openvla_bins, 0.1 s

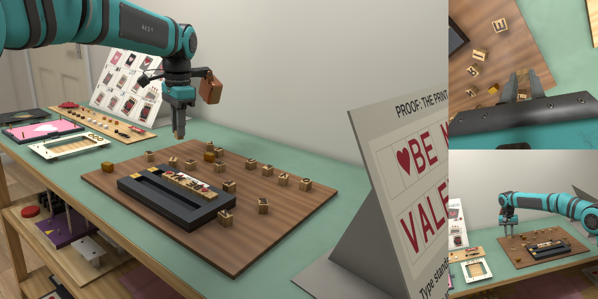R -122 -53 874, -3 93 37, -50 -33 80, 23. Camera 351, 3 -93 -37

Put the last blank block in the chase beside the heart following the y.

127 136 107 127 163 142 0
